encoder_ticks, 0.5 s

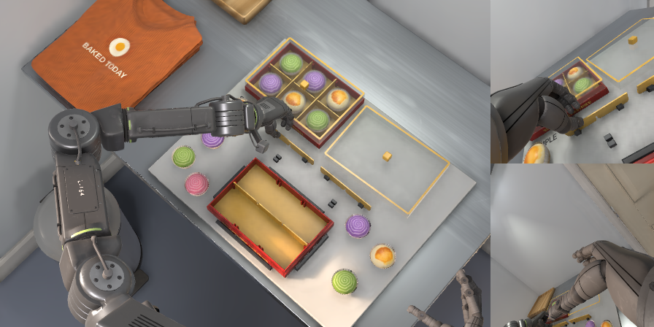R joints 28 29 -5 119 77 -53 67, 518 -109 1135, 2 100 -3, 100 -2 5, 81, tips 13 -10 103, 18 89 104, 3 90 105, -11 90 102, -24 88 86. L joints 63 75 -77 100 53 -43 57, 558 384 872, 12 -15 -98, -97 -23 -8, 14, tips 13 -26 105, 20 -52 106, 5 -53 106, -8 -33 55, -18 -33 50. Torso joints 682. Camera 155 -202 2333, 18 35 -92, 82 -57 -5
2368,2383,1996,3404,2923,1444,2809,81,13,-10,103,18,89,104,3,90,105,-11,90,102,-24,88,86,2764,2897,1175,3191,2651,1563,2694,14,13,-26,105,20,-52,106,5,-53,106,-8,-33,55,-18,-33,50,682

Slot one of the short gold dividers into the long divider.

2368,2383,1996,3404,2923,1444,2809,81,13,-10,103,18,89,104,3,90,105,-11,90,102,-24,88,86,2733,2879,1167,3166,2615,1597,2716,13,13,-26,105,20,-52,106,5,-53,106,-8,-33,55,-18,-33,49,682
